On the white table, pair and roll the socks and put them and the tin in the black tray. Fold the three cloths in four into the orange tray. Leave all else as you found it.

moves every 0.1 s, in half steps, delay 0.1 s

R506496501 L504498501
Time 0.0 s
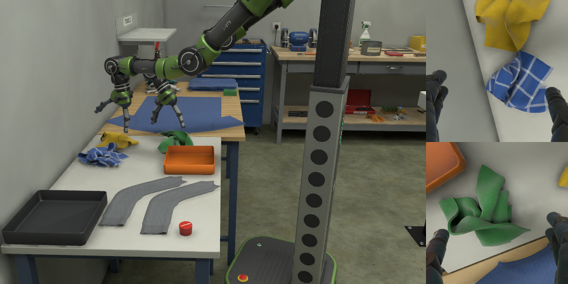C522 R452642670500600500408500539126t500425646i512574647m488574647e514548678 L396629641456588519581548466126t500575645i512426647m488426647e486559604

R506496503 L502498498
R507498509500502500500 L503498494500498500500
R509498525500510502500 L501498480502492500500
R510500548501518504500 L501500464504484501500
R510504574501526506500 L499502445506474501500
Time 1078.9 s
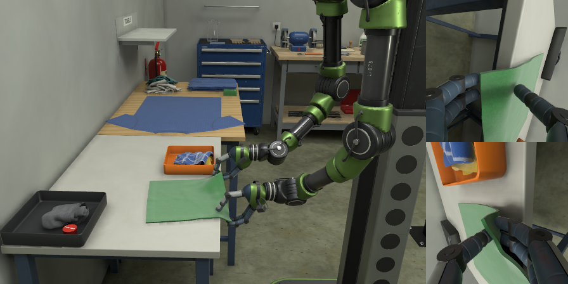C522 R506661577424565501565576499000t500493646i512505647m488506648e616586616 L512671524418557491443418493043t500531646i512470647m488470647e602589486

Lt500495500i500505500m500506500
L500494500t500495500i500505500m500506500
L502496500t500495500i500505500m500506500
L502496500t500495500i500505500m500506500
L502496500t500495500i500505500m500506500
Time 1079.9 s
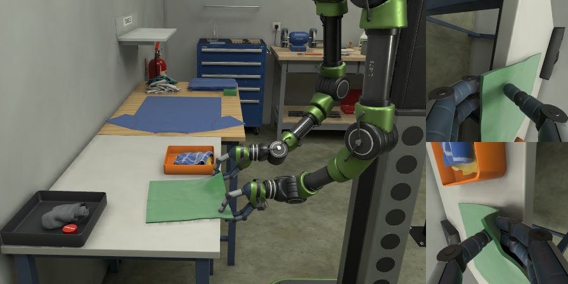C522 R506661577424565501565576499000t500493646i512505647m488506648e616586616 L512669525418557491443418493012t500516646i512485647m488487647e603588485

Lt500495500i500505500m500506500
Lt500494500i500506500m500506500
L502498500t500494500i500506500m500506500
Lt500494499i500506499m500506499
Lt500498499i500506499m500506499
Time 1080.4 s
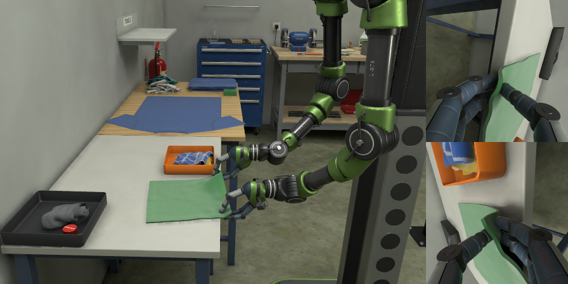C522 R506661577424565501565576499000t500493646i512505647m488506648e616586616 L512669524418557491443418493001t500511647i512491647m488494648e603588484

Li500506500
Li500506500
Lt500493497i500503498m500505497
Lt500484493i500509494m500511494
Lt500477488i500514491m500517491
Lt500475487i500516491m500519490
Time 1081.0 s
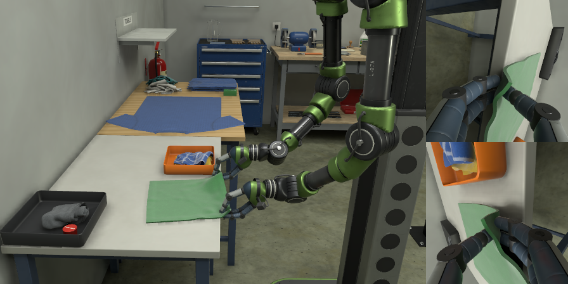C522 R506661577424565501565576499000t500493646i512505647m488506648e616586616 L512669524418557491443418493000t500510646i512496646m488497647e603588484

hold
Lt500477488
hold
hold
L500500500
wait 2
L498500500
R500498500498498500500 L498496498
R496496500 L494490498500500498500
R494494502496496500500 L492484498
R490492500494494500500 L488476498502500496500
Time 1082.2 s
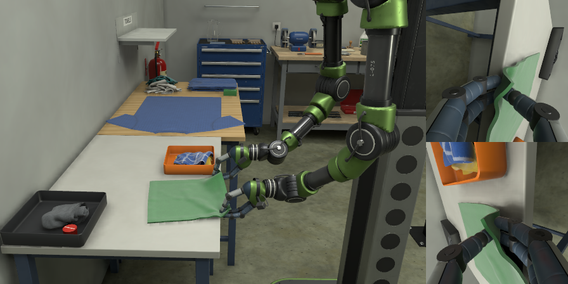C522 R506661577424565501565576499000t500493646i512505647m488506648e616586616 L512668524419557491443418493000t500509646i512497646m488497647e604588484

R486490502492492498500 L484468498502500494500i500515493m500518491
R482488500492492498500 L480464498502500492500t500479489i500514493
R478484502494492496500 L478462498502500492500t500482492i500511495m500514493
R476482500496494496500 L474460498502500490500t500488495i500507497m500510496
R472476500498496494500 L470460496502498490500
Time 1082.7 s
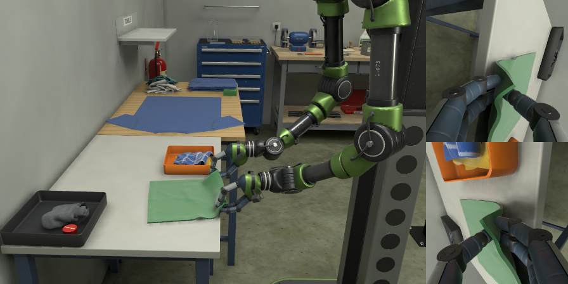C522 R502658577425566493566575499000t500493646i512505647m488506648e618586613 L508661524422562492439421492000t500509646i512496646m488497647e609587480

R468472498500496492500 L468460494502500488500
R466470499500498492500 L466460495502500486500
R464468497502498490500 L464460495502500484500
R462468497502500488500 L462460495502498482500
R462466497502500484500 L462462495502498482500
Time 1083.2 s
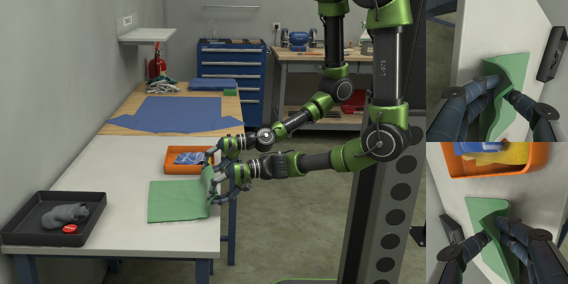C522 R495653577429570491570572500000t500493645i512505647m488506648e617587611 L501654523428569492432428491000t500510646i512496646m488497647e611587481

R464466497502502482500 L462462495504498482500
R464464497502500480500 L464464497504498482500
R464464497502500480500 L464464497504498480500
R464466495502500480500 L464466497504498480500
R464466495502500480500 L464466495504498480500
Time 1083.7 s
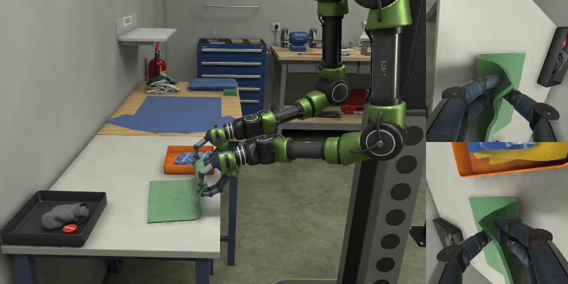C522 R487647576438578493579562500000t500493645i512505647m488506648e613588609 L493647522439579493422438488000t500510646i512496646m488497647e610587484

R464474495502500478500 L464472495504498480500
R464480495502500478500 L464478497504500480500
R466492493502500478500 L464490497504500480500
R466502495502502480500 L464502495504500480500
R466512495502502480500 L464512495502500480500
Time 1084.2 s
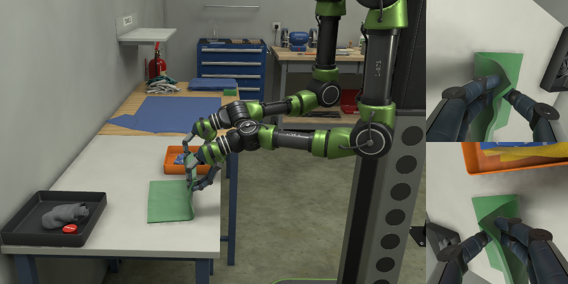C522 R479642575451587494587549500000t500493645i512505647m488505648e603589605 L485642521451587495414451486000t500510646i512496646m488497648e604589489

R466516497502504480500 L464516497502500482500
R466518497500504480500 L466518497502500482500
R466520497502502480500 L466520495502500482500
R466520497502502480500 L466520495502500480500
R466522497502502480500 L468522494502500480500
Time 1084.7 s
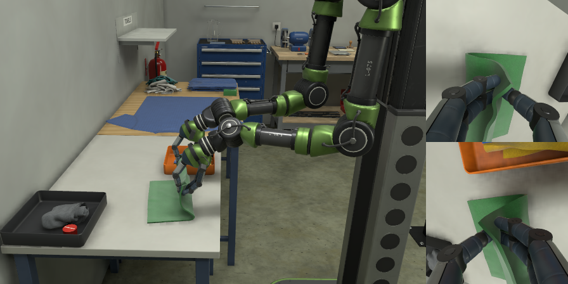C522 R471646574466594496594534499000t500493645i512505647m488505648e588588600 L477646520465594496407465485000t500509646i512496646m488496648e592589495

R468522496502502482500 L468522496502500480500
R468524496502502482500 L470524496502500480500
R470524496502502482500 L470524496504500482500
R470524496502502480500 L470524496504500482500t500487494i500508496m500512495
R470524496502502480500 L470524494502498482500t500488495m500511495
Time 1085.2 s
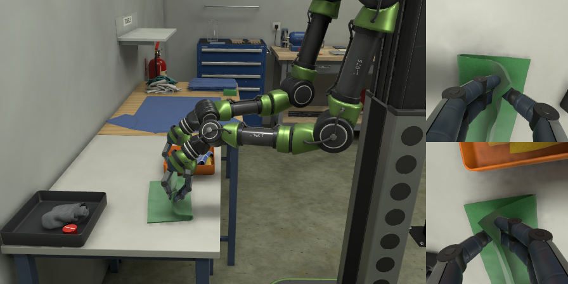C522 R465651573478597497597522498000t500493645i512505647m488505648e577586597 L471651519478598498404478485000t500509646i512496647m488496648e582588498

R472524496502502482500 L470524494502498482500
R474522496502502482500 L474524496502500482500
R476522498502502482500 L476522498502500482500
R478520498502502484500 L478520498502498484500i500508497
R480520498502502484500 L480520498502498484500
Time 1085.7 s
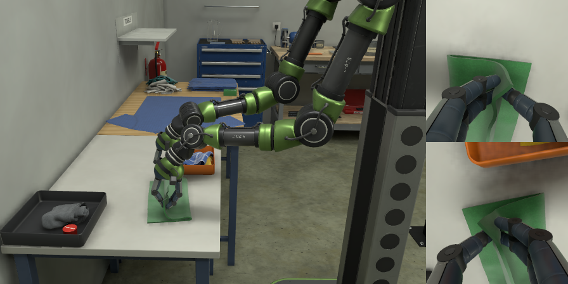C522 R459657573492600499600508497000t500493645i512505647m488505648e563581594 L465657518492600499402492484000t500509646i512496647m488496648e569584500

R480520498502502484500 L480520498502498484500
R480518498502502484500 L482518496502498484500
R484516498502500488500 L484516496502498488500
R488512498500500490500 L488512496502500490500
R494508498500500494500 L492508498500500494500
